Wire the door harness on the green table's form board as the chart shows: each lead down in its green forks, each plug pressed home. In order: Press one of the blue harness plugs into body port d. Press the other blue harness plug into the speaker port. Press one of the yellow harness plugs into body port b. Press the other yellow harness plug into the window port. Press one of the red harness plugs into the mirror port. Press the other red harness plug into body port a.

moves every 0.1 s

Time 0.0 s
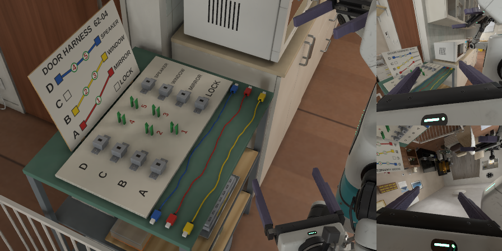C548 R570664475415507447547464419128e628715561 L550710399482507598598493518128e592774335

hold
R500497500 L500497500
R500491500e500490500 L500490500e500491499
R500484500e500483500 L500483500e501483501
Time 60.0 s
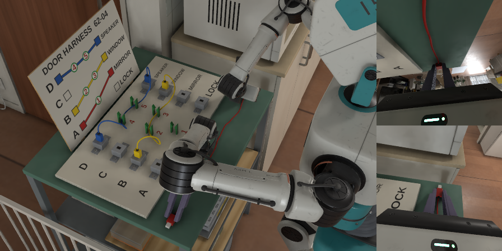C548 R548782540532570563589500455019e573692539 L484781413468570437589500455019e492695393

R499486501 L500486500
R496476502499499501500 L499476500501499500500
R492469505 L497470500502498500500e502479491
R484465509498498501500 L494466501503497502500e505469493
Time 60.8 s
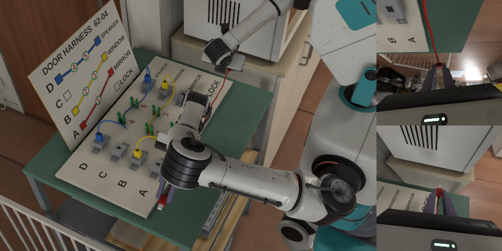C548 R529759550522576561593502464019e578680539 L478759415469575442593511465019e495679386

R451493522497492504500 L486493509508493507500
R452499522497492504500 L485499510508494507500
R454504520497493504500 L484504510507495506500
R462509517497494504500 L485509509505496505500
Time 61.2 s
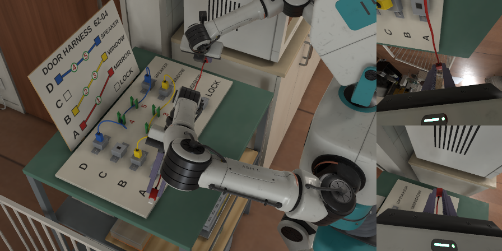C548 R509759558512580558596505474019e572684536 L472759419467578447594524475019e495679385

R471512513498495503500 L487512508504498504500
R481516509499497502500 L490515507
R489520505 L492518504502500501500
R495522503500500501500 L496521502
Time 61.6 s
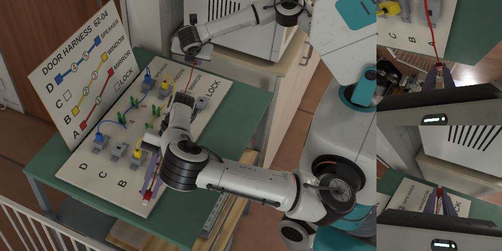C548 R502766562508582557597506477019e568690533 L468766422465579450594527478019e494682387

R499521500 L498521501
R504519499500502501500 L496519501500502500500
R508517498500503500500 L493516502500504500500
R511513496499503500500 L491512504500505500500
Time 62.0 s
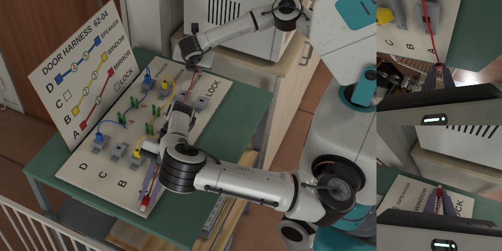C548 R504774561510582557596507474019e568694533 L465774423463579451593527474019e493687388

R512508494499502500500 L490508505500505499500
R511504493498499499500 L494504508501504498500
R509500491497495498500e510491508 L499501509501502496500
R506497490495489498500e511488510 L507498510501500495500
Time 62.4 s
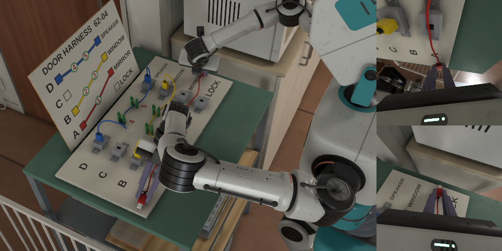C548 R508775558508584554598505479019e571693536 L464776426465581453593523470019e493688390

R503496489494485498500 L513496510501499494500
R501496489494483498500 L515494511500498493500
R500495489494483498500 L516494511500497492500
R499495488493483498500 L516495511501497493500
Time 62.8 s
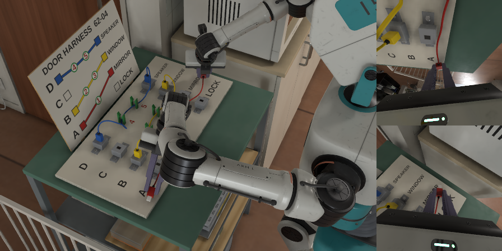C548 R508773553497588547600501504019e577688542 L470773431475585453596513474019e493688393

R499495487493483499500 L515495511502498493500
R498495487493486500500 L514495514504498493500
R496495485492489500500 L513496516507499493500
R493496483491492501500 L511497519511500493500
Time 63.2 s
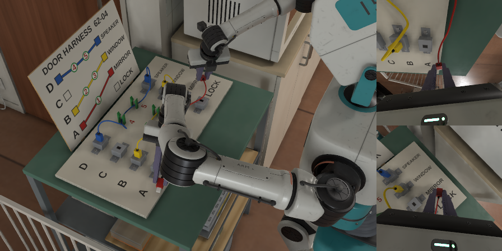C548 R508771548490592537597502522019e583687546 L476771436484589458597506476019e493688393

R492496482490495503500 L510496522514500492500
R491496481490497504500 L508495524516500493500e498498485
R490496480489498504500 L508496525517500493500e497504481
R490496480489498504500 L508495525518500493500
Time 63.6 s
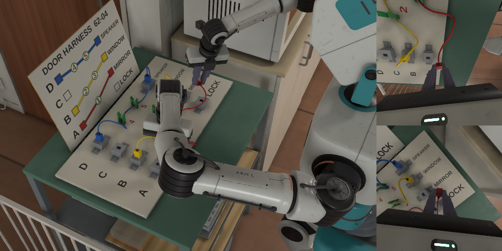C548 R503769538482596519595512527019e585688547 L480769448496598483597500477019e492689387

R490495480489498504500 L508495524518500493500
R490495481489499504500 L507494525518501493500
R490496482489500503500 L508495525517501493500
R492497483488502502500 L506496524516501494500
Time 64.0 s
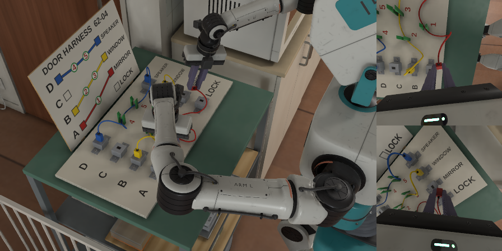C548 R499767530477597503594521525019e585690548 L483767459505599509597497475019e491692379

R493497484487503500500 L506497522515501495500
R494498487486506498500 L504498520514501495500
R495499487486508496500 L503499519513502496500
R496500489485509495500 L503499518513502496500
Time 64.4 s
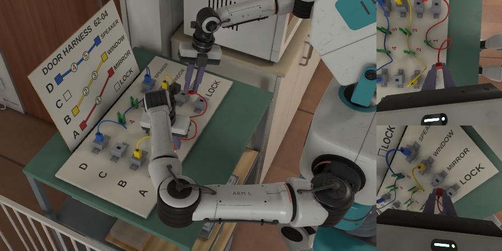C548 R496767524481597485597521511019e584694548 L485766468513595529596496472019e491697375

R496500490485510495500 L503499517512503496500
R496499491485510495500 L501499516512503496500
R495499492485510496500 L501500514512502496500
R496500496485510496500 L498500506511502497500
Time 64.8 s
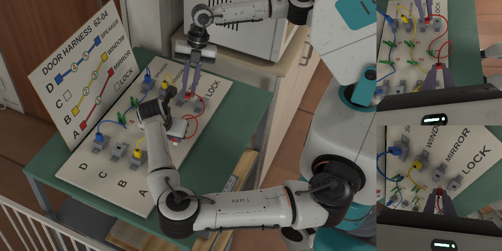C548 R495766520484592465599514492019e581698546 L486766474519587545595496468019e491703372

R496500501485511497500 L494500497511503497500
R496500507485511499500 L489501487510504497500
R496501512486511500500 L485501479509505498500
R497501515486512500500 L483501474509505498500
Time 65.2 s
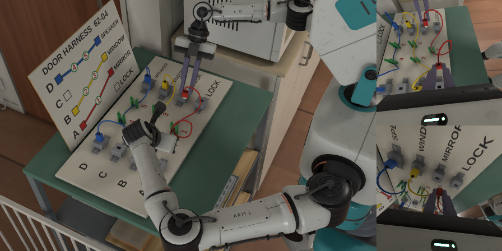C548 R493766523480584450596509475019e581704547 L481766469525580555593498462019e493709362

R497501517486512500500 L483501472508505497500
R497500516487511501500 L484501474507504498500
R497501513489509501500 L487502478506503499500
R498501510493506500500 L491501484504502499500
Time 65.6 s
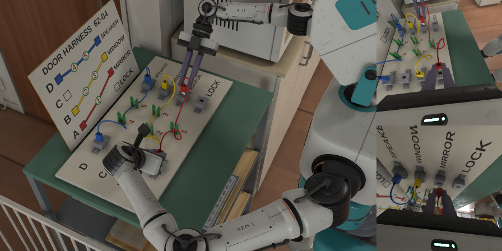C548 R492767530469572438590502457019e583710548 L474767457530572563590500456019e496713354

R498500506495504500500 L494501490502502499500
L497500496501501499500
hold
L500500500500500500500
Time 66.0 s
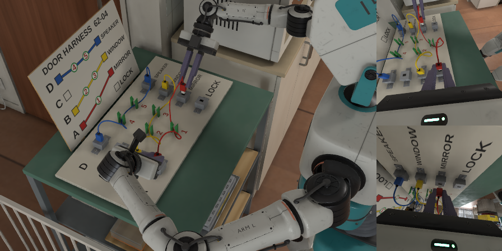C548 R491767531468570437589500455019e583711547 L473767455532570563589500455019e496714353

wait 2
L500501500
R500501500 L500501499
R500502500 L499502499
R500503500 L499503499
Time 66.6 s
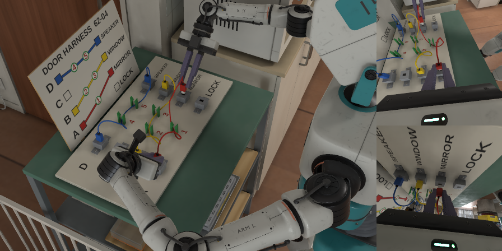C548 R491767531468570437589500455019e583712547 L473767455532570563589500455019e496714353

R500504501 L500505500
R500506501 L500506500500500501500
R500507500 L500508500
R500509500501500499500 L500509499e499499501
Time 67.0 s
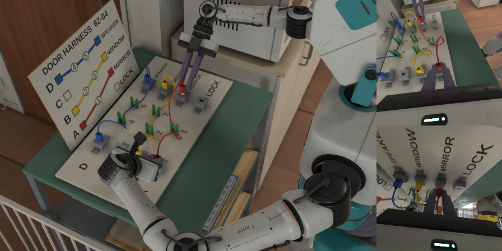C548 R491769531468570436589501455019e582713547 L473769455532570564589501455019e497715353

R500512501 L500512499
R500514501 L499513500
R500513501 L500514500
R500514501 L500515500
